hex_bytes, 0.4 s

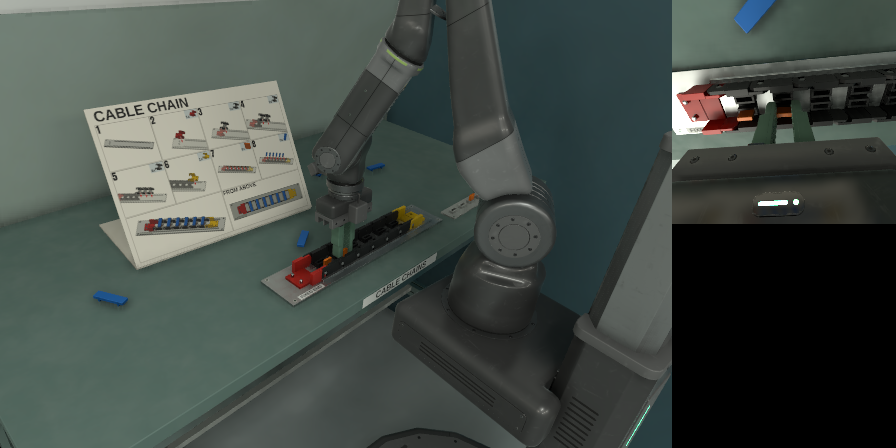R 56 561 837, 5 100 -4, 69 0 72, 17. Base. Camera 593, 4 52 86, 100 -8 0

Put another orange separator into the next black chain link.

7E97F780D808897802FFF800800800
